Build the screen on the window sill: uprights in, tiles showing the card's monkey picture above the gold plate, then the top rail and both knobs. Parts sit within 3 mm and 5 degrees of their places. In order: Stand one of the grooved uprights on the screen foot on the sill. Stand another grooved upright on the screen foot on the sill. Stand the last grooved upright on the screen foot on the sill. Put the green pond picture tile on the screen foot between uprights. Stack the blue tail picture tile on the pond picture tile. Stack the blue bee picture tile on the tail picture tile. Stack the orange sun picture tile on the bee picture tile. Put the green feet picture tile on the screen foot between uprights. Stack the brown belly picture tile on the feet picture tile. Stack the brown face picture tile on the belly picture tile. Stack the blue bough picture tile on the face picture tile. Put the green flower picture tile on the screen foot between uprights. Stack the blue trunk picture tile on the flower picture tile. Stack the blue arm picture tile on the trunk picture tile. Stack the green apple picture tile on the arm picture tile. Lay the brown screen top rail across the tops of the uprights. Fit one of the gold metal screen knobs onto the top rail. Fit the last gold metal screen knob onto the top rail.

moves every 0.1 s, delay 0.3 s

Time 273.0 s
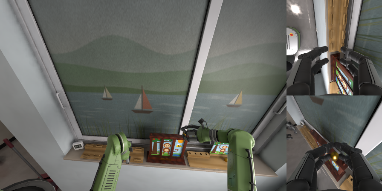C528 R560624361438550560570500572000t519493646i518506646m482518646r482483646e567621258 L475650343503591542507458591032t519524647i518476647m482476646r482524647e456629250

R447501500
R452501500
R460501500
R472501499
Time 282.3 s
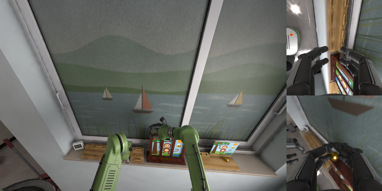C528 R514626368438550560570500572000t519494646i518506646m482518646r482483646e552624259 L475650343503591542507458591032t519524647i518476647m482476646r482524647e457629250

R501504499
R500504499
hold
R500500498
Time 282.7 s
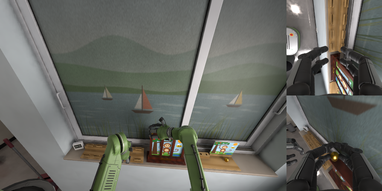C528 R514628368438550560570500572000t519494646i518506646m482518646r482483646e552625259 L475650343503591542507458591032t519524647i518476647m482476646r482524647e457629251

R500500498
hold
hold
hold
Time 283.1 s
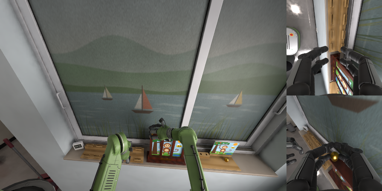C528 R514629368438550560570500572000t519494646i518506646m482518646r482483646e552625258 L475650343503591542507458591032t519524647i518476647m482476646r482524647e457629250

hold
hold
hold
R500500499
R500502499
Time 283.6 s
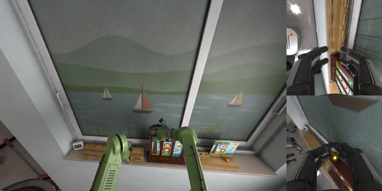C528 R514629368438550560570500572000t519494646i518506646m482518646r482483646e552625258 L475650343503591542507458591032t519524647i518476647m482476646r482524647e457629251

R500503498
R500503498
hold
R500500499500500499500
hold
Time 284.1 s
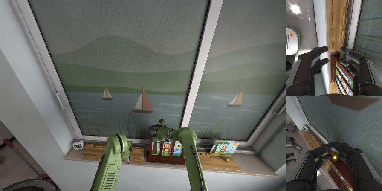C528 R514630368438550560570500572000t519494646i518506646m482518646r482483646e552626258 L475650343503591542507458591032t519524647i518476647m482476646r482524647e457629251

hold
hold
hold
hold
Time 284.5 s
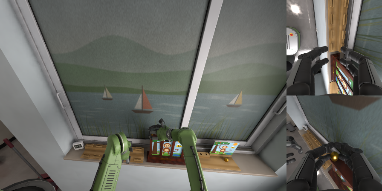C528 R514630368438550560570500572000t519494646i518507646m482518646r482483646e552626258 L475650343503591542507458591032t519524647i518476647m482476646r482524647e457630251

hold
Ri500497499
hold
Rt500501499
R501499498t500495500i500504500m500499499r500500499
Rt500485501i500514501m500504500r500496500
Rt500482501i500519501m500506500r500493500
R501498498m500506501r500493501
R502496497r500496500
R505494494i500503500
R510490489
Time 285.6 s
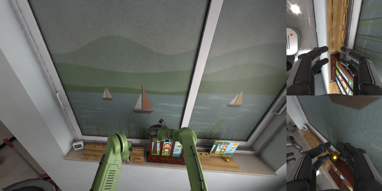C528 R514630368438550560570500572030t519476646i518522647m482522646r482478646e552626258 L475650343503591542507458591032t519524647i518476647m482476646r482524647e457630251

R517486485t500501500
R526486483i500499500
R535487482
R544491484t500501500
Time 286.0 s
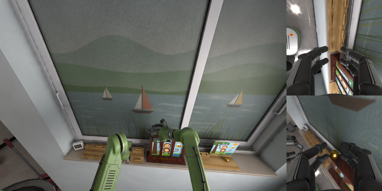C528 R518627364438550560570500571035t519474646i518525647m482524647r482476646e553625255 L475650343503591542507458591032t519524647i518476647m482476646r482524647e457629250

R551495487
R554499490
R555500492
R556501492
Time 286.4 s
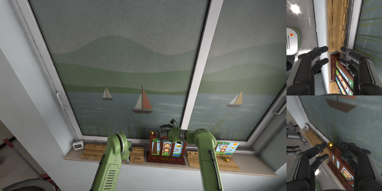C528 R533623359438550561570500571033t519476646i518524647m482524647r482476646e558624252 L475650343503591542507458591032t519524647i518476647m482476646r482524647e457630251

R555501492
R554501492
R554502492500501500500
R554505491500503500500
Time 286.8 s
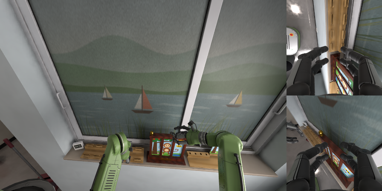C528 R559623355438550560570500572032t519476646i518524647m482524647r482476646e566621253 L475650343503591542507458591032t519524647i518476647m482476646r482524647e456630251

R553509490500505500500
R551514490500509499500
R549517490500512499500
R547520489500513499500
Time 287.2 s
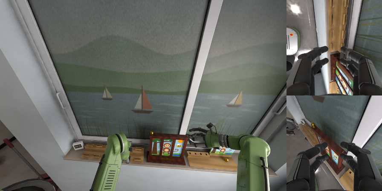C528 R579625353439550562571500570032t519476646i518524647m482524647r482476646e575619255 L475650343503591542507458591032t519524647i518476647m482476646r482524647e456630251

R547522488500514500500
R547523489500515500500
R547524490500516500500
R545525491500516499500
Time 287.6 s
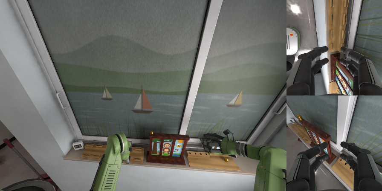C528 R600633349450550571582500558032t519476646i518524647m482524647r482476646e579622251 L475650343503591542507458591032t519524647i518476647m482476646r482524647e456630251

R543528493500516499500
R539531497500517499500
R535534500500518499500
R532537503500519499500
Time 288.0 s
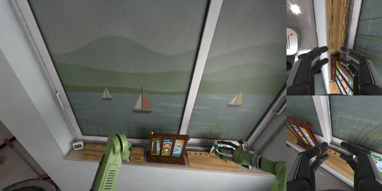C528 R623645345469550581593500536032t519476646i518524647m482524647r482476646e582626248 L475650343503591542507458591032t519524647i518476647m482476646r482524647e456630251

R530539505500520500500
R528540506500521500500
R528541506500521499500
R528541507500520499500
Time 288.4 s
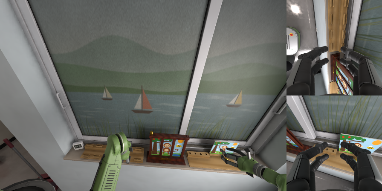C528 R636658346488550586599500514032t519476646i518524647m482524647r482476646e582632247 L475650343503591542507458591032t519524647i518476647m482476646r482524647e456630251

R527539507500519499500
R524534506500517499500
R519528504500515499500
R512518503500510499500
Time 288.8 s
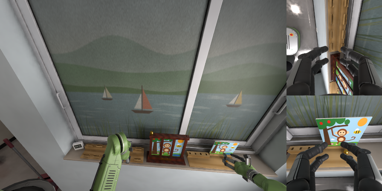C528 R650676349512550586599501486032t519476646i518524647m482524647r482476646e582636248 L475650343503591542507458590032t519524647i518476647m482476646r482524647e456630251

R506510502500506499500
R502504501500503500500
R500501500500502500500
hold
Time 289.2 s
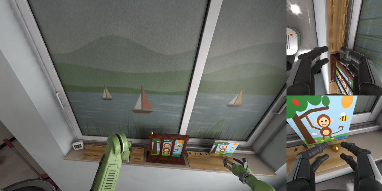C528 R658687350527550582595500469032t519476646i518524647m482524647r482476646e583638251 L475650343503591542507458591032t519524647i518476647m482476646r482524647e456630250

hold
hold
hold
hold
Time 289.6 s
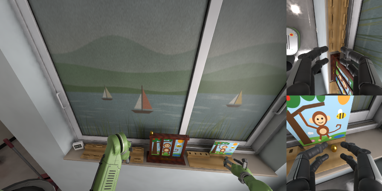C528 R658687351529550582594500467032t519476646i518524647m482524647r482476646e583638251 L475650343503591542507458591032t519524647i518476647m482476646r482524647e456629251

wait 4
R498498500
hold
hold
hold
R500501503
R501504506
R503506511
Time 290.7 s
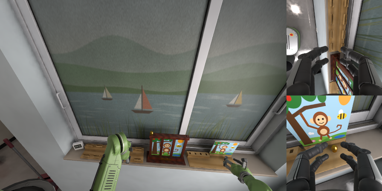C528 R658687351529550582594500467032t519476646i518524647m482524647r482476646e583638251 L475650343503591542507458591032t519524647i518476647m482476646r482524647e456629251

R505508515
R505508516
R504508514
R503505509
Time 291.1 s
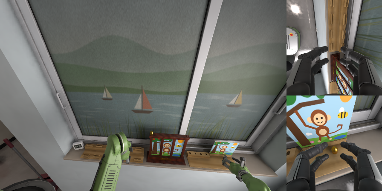C528 R660690356529550582594500467032t519476646i518524647m482524647r482476646e586637255 L475650343503591542507458590032t519524647i518476647m482476646r482524647e456630251

R501503505
R500500502
hold
hold
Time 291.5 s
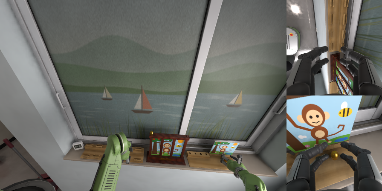C528 R661693360529550582594500467032t519476646i518524647m482524647r482476646e590635260 L475650343503591542507458591032t519524647i518476647m482476646r482524647e456630250

hold
R499499500t500502501i500497500m500497500r500502501
R499500500t500504501i500495500m500494500r500504501
R499500500t500505500i500495500r500504500
Rt500506500i500495500m500494500r500506500
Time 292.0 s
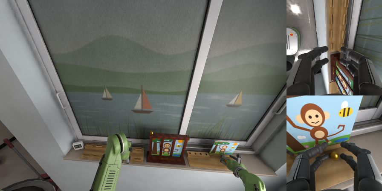C528 R661693361529550582594500467032t519476646i518524647m482524647r482476646e590635260 L475650343503591542507458591032t519524647i518476647m482476646r482524647e456629251

Rt500506500i500495500m500494500r500506500
Rt500506500i500495500m500494500r500505500
Rt500506500i500495500m500499500r500501500
Rt500506500i500494500
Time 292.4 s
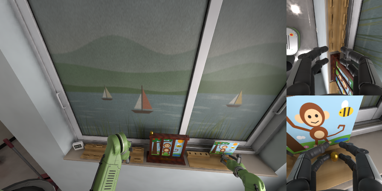C528 R661693361529550582594500467020t519482647i518519647m482518647r482481647e590635260 L475650343503591542507458591032t519524647i518476647m482476646r482524647e456629250

Rt500506500i500494500m500500499
Rt500506500i500494500m500499499r500501499
Rt500505499i500494499
Ri500494499
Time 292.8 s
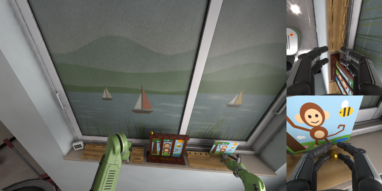C528 R661693361529550582594500467007t519490647i518513647m482518648r482481647e590635260 L475650343503591542507458591032t519524647i518476647m482476646r482524647e456629251

Rt500503498i500495498m500494498r500507498
Rt500504498i500495497m500492497r500508497
Rt500503498i500496498m500494498r500507498
R499498499t500503499m500494498
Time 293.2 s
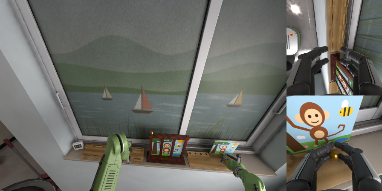C528 R661693361529550582594500467000t519494647i518508647m482518647r482481647e590635260 L475650343503591542507458591032t519524647i518476647m482476646r482524647e456629250

R499496499
R499492499500499500500
R496485499500498500500
R491478499500496500500
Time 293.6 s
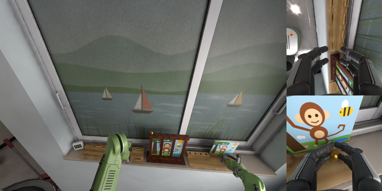C528 R661693361529550582594500467000t519495646i518507646m482517647r482483647e590635260 L475650343503591542507458591032t519524647i518476647m482476646r482524647e456629250

R482472498500491500500
R475465497500487500500
R469460496501484500500
R465457495501481500500
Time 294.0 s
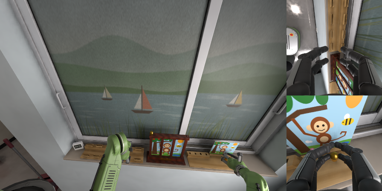C528 R658685361523550583596500473000t519495646i518508646m482517647r482483647e588634258 L475650343503591542507458591032t519524647i518476647m482476646r482524647e456629250

R463457496500480500500
R463457497500479500500
R462457497500479501500
R463457496500479501500
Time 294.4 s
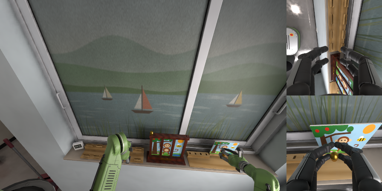C528 R644669359502550587600500497000t519495646i518508646m482517647r482483647e584632254 L475650343503591542507458591032t519524647i518476647m482476646r482524647e456630251

R462458496500479501500
R462457497500479500500
R461458497500479500500
R460460497500480501500
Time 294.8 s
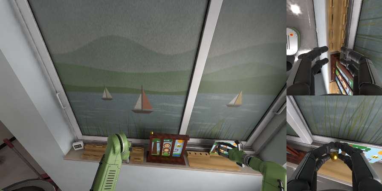C528 R628651358478550583597500526000t519495646i518508646m482517647r482483647e584627254 L475650343503591542507458591032t519524647i518476647m482476646r482524647e456629251

R457465498500481501500i500497498
R453470500501483501500
R449476501501485501500
R446482501500486500500
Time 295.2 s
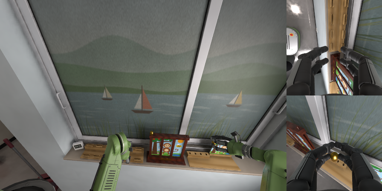C528 R611636356456551574586500551000t519495646i518508646m482517647r482483647e584620257 L475650343503591542507458591032t519524647i518476647m482476646r482524647e456629251

R449486501500487500500
R456488501500489501500t500502499
R469492500500493501500
R481495500500496501500
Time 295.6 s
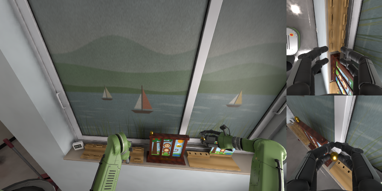C528 R590628357443550565575499566000t519495646i518508646m482517647r482483647e579618258 L475650343503591542507458591032t519524647i518476647m482476646r482524647e456629251

R491497499500497500500
R496498499
hold
hold
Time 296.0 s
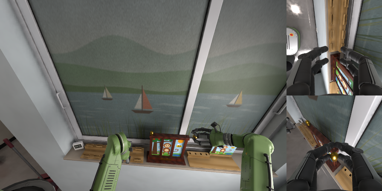C528 R581625357438550560569500572000t519495646i518508646m482517647r482483647e577617259 L475650343503591542507458591032t519524647i518476647m482476646r482524647e456629251

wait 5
R497500501
R494500504
R491500508
R489500510
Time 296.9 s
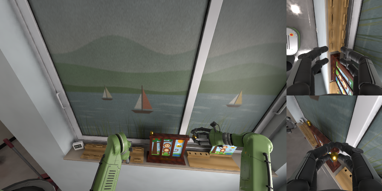C528 R581625357438550560569500572000t519495646i518508646m482517647r482483647e576617259 L475650343503591542507458591032t519524647i518476647m482476646r482524647e456629251

R487500511
R487500511
R490500508
R494500505
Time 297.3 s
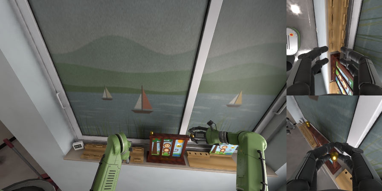C528 R577626361438550560569500572000t519495646i518508646m482517647r482483647e575617262 L475650343503591542507458591032t519524647i518476647m482476646r482524647e456629251

R497501502
R499503499
R499504498
R499504499
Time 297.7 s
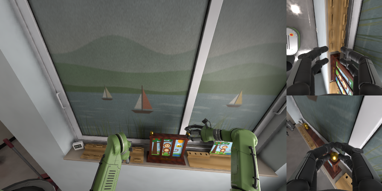C528 R573626364438550560569500572000t519495646i518508646m482517647r482483647e575617263 L475650343503591542507458591032t519524647i518476647m482476646r482524647e456629250

R499503499
R500503499
hold
hold
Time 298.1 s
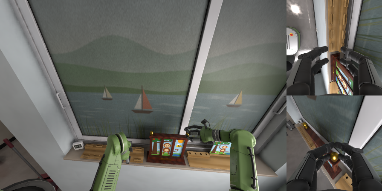C528 R573628364438550560569500572000t519495646i518508646m482517647r482483647e574618263 L475650343503591542507458591032t519524647i518476647m482476646r482524647e456629251

hold
R499500499
R499501499
R499503499
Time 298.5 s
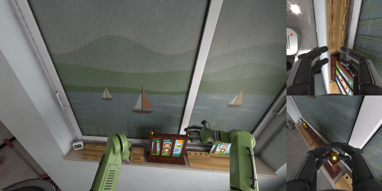C528 R573629364438550560569500572000t519495646i518508646m482517647r482483647e574618263 L475650343503591542507458591032t519524647i518476647m482476646r482524647e456629250

R499503498
hold
hold
hold
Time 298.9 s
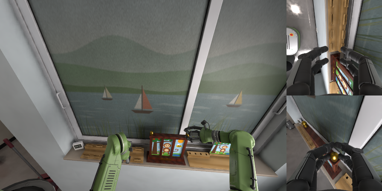C528 R573630364438550560569500572000t519495646i518508646m482517647r482483647e574619262 L475650343503591542507458591032t519524647i518476647m482476646r482524647e456629250

hold
Ri500496499
R500500499
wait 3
Rt500500499i500498499m500495499r500505499
Rt500492500i500505500m500500499r500500499
R500499499t500485500i500513500m500505500r500495500
Rt500483501i500516501m500507500r500494500
R501497497m500507500r500494500
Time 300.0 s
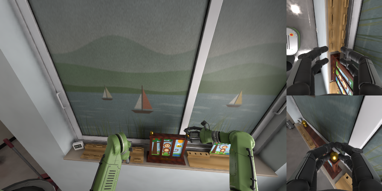C528 R573630364438550560569500572000t519494646i518508646m482517647r482483647e574619262 L475650343503591542507458591032t519524647i518476647m482476646r482524647e456630251

R503495495m500504500
R508490490r500499500
R514487484
R520487477
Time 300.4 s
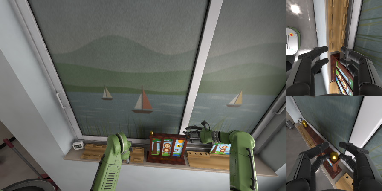C528 R574630364438550560569500572030t519477647i518523647m482523646r482477647e574618262 L475650343503591542507458591032t519524647i518476647m482476646r482524647e456629250

R525488471500500501500
R529493464
R531498461
R529501462500500500500
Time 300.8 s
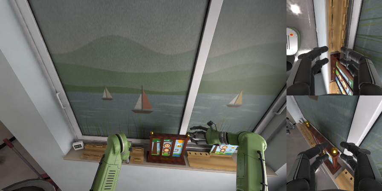C528 R581625356438550560570500572032t519476647i518524647m482524646r482476647e577616258 L475650343503591542507458591032t519524647i518476647m482476646r482524647e456629250

R525503467
R517503477
R510502486
R504501493
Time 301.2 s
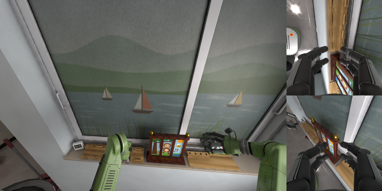C528 R593625342438550561570500571032t519476647i518524647m482524646r482476647e579616251 L475650343503591542507458591032t519524647i518476647m482476646r482524647e456630251

hold
R499499499
hold
hold
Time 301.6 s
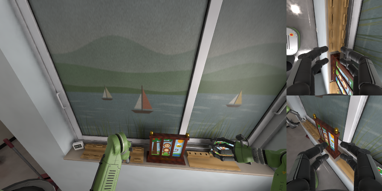C528 R597626337438550561570500572032t519476647i518524647m482524646r482476647e580615250 L475650343503591542507458591032t519524647i518476647m482476646r482524647e456630251

hold
hold
hold
hold
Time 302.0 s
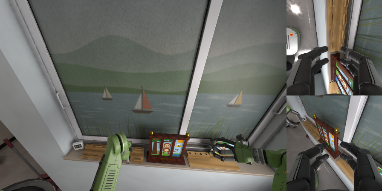C528 R597625336438550560570500572032t519476647i518524647m482524646r482476647e581615250 L475650343503591542507458591032t519524647i518476647m482476646r482524647e456630251

hold
hold
hold
hold
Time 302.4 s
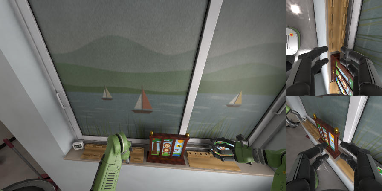C528 R597625337438550560570500572032t519476647i518524647m482524646r482476647e580615250 L475650343503591542507458591032t519524647i518476647m482476646r482524647e456629251

hold
hold
hold
hold
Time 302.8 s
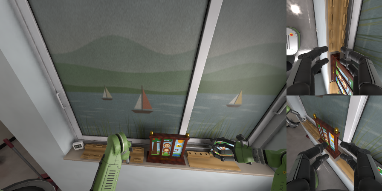C528 R597625337438550560570500572032t519476647i518524647m482524646r482476647e580615250 L475650343503591542507458591032t519524647i518476647m482476646r482524647e456629251

done
